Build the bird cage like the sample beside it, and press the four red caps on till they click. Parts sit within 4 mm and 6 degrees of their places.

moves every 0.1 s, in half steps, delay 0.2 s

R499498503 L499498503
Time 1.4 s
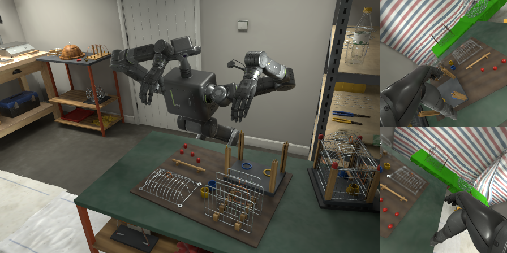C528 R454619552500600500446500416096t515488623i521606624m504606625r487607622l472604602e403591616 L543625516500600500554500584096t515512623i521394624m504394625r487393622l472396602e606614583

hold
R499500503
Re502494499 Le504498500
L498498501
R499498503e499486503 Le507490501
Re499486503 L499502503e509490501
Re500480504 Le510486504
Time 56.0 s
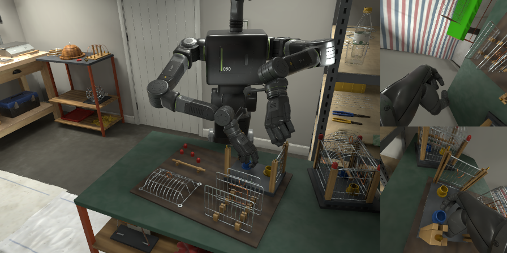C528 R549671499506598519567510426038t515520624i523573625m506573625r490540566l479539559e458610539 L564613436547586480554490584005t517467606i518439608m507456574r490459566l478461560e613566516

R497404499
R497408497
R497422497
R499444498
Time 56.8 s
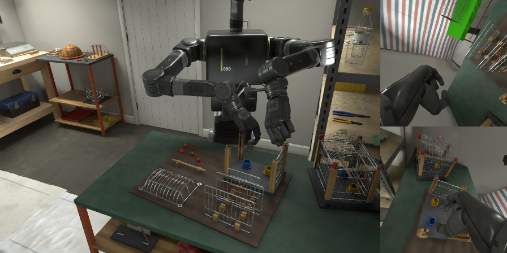C528 R550644499506598519567510426038t515520624i523573625m506573625r490540566l479539559e455596536 L565613436547586480554490584005t517467606i518439608m507456574r490459566l478461560e613566516

hold
Rt500499500i500502500m500499500
Rt500492502i499510502m499492496
Rt500481502i496521502m499478480
Rt500473499i494523499m500472461
Rt500476497i494521496m501481456
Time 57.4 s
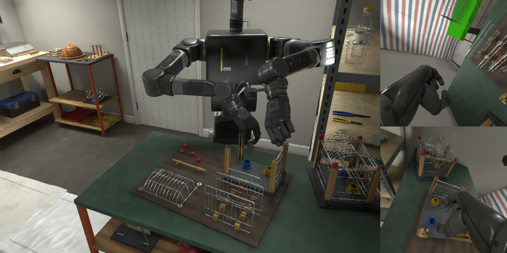C528 R550644499506598519567510426041t515518625i523576626m506571624r490540566l479539559e455596536 L564613436547586480554490584005t517467606i518439608m507456574r490459566l478461560e613566516

Ri495512496m501493471
Rm501499491
Rm500500497
hold
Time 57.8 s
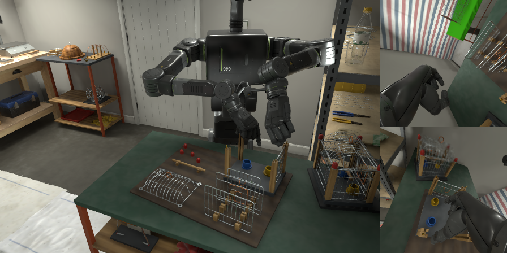C528 R550644499506598519567510426068t515490624i516602625m506544578r490540566l479539559e455596536 L564613436547586480554490584005t517467606i518439608m507456574r490459566l478461560e613566516

R497500493500502500500t500505501i500494501 L497496497
R494500485500506500500t500510501i500488501 L497486499
R487500473498512501500t500513501i500488501 L497466497
R480500458496520500500t500511499i500492499 L497444497
R474502444494530500500t500511493i500492490 L497422497
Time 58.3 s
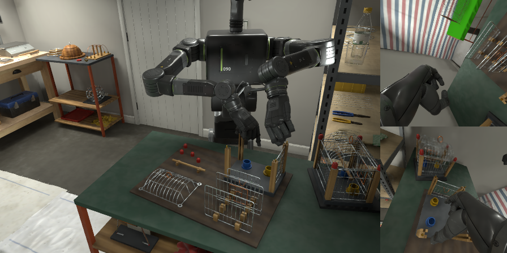C528 R549644498506598519566510425063t515493624i515598626m506544575r490540566l479539559e455596535 L564612436547586480554490584005t517467606i518439608m507456574r490459566l478461560e613566516

R471502432491536499500t500512485i500489484 L497406497
R469502426491538499500t501511484i501490484 L497398497
R468502424491538499500t501509489i501490491 L497396497e486448514
R468504422492540501500t501511495i501490497 L497396497
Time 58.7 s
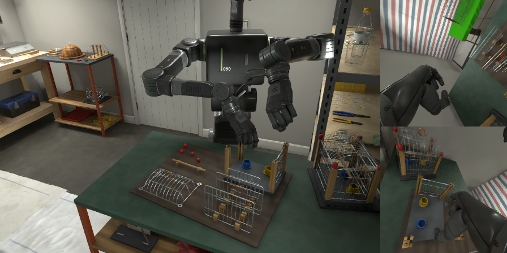C528 R545644488509599514552507415039t515510618i515582617m506544575r490540566l479539559e455596535 L565598436547586480554490584005t517467606i518439608m507456574r490459566l478461560e612560517

R468504422492540501500t501510498i501491499 L498396496
R468502422490540502500t501511499i501489499 L497402497
R468502422489540500500i501495500 L497414497
R468502424489540500500i501495500 L497436497
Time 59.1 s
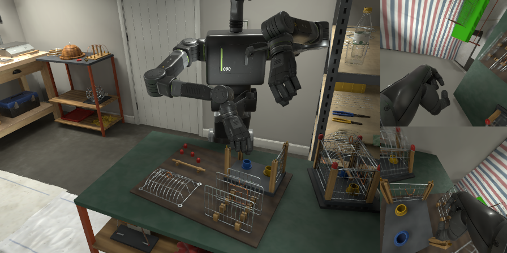C528 R540645475511599507531503405022t516521607i517572608m506544575r490540566l479539559e457596534 L564580436547586480554490584005t517467606i518439608m507456574r490459566l478461560e606551519

R468504424491540499500t500505500i500496500 L498456496
R468504424492540501500t499495500i500497499m500500499 L498478496
R469504422492540501500t500497500i500498500m500500499
R469502422492540501500t501502500m501500500 L496498495
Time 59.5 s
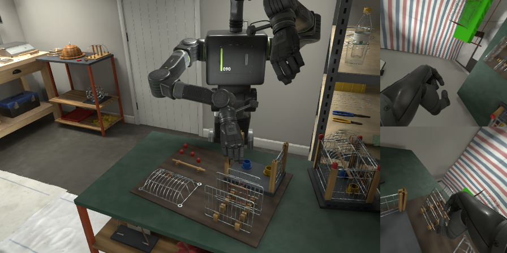C528 R534645461512599497505497400009t517530606i518564608m506544574r490540566l479539559e462596532 L564565437547586480554490584005t517467606i518439608m507456574r490459566l478461560e599545522

R469502422489540500500t501504500m500500501
R469502426489540500500t500504500
R468504424490540502500t500501499i500497499m499500500
R473506431492536501500t500501500i500499500
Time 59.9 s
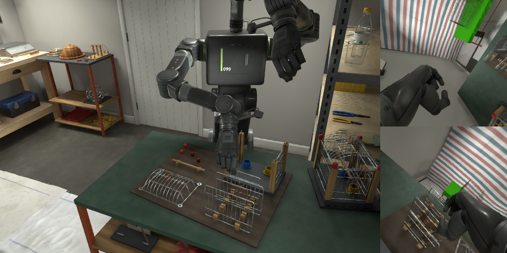C528 R528645444509599489475491404007t518531607i518562608m507543574r490540566l479539559e472596529 L565563436547586480554490584005t517467606i518439608m507456574r490459566l478461560e598545522

R477510440494530500500t500501499i500498499
R482516458496522500500t500501500i500501500
R490518476496512500500
R494514490498506501500
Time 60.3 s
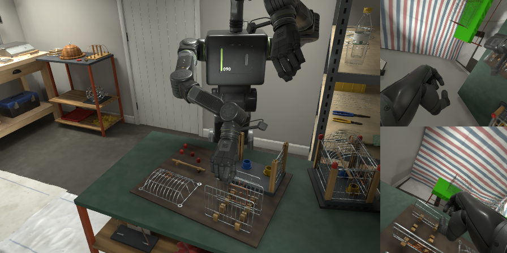C528 R522646431505598482452486413004t517533606i518560608m506543574r490540566l479539559e486595526 L565563437547586480554490584005t517467606i518439608m507456574r490459566l478461560e598545522

R496508495
hold
hold
hold
